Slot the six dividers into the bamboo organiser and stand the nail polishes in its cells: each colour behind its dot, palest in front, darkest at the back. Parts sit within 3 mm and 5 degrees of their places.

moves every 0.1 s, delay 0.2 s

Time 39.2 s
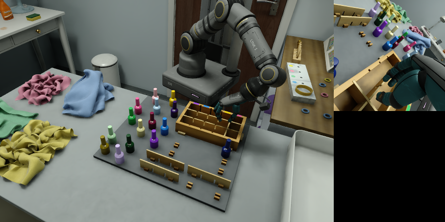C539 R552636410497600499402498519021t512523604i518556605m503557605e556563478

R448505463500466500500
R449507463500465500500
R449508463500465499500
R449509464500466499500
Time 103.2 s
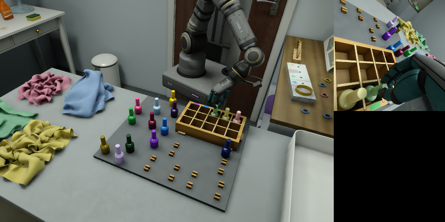C539 R551637433496600503404497473009t513529604i520550605m506552605e543548497

R495472501t500493500i500506500m500505500
R490468502m500503500
R474473506500500499500i500504501
R458484510
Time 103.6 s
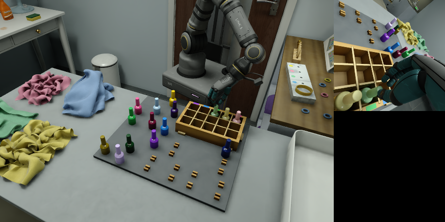C539 R550633432496600503404497473015t513527604i520553605m506556605e542547499

R444496513499500499500
R439503514499500499500t500499500
R438508515499500499500
R438510515
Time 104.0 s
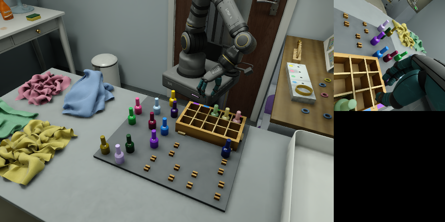C539 R538626435497600502404498473023t513522604i520558606m506557605e536544508

R438512515499500499500
R439513514499500499500
R441514514499500499500
R444514513499500499500
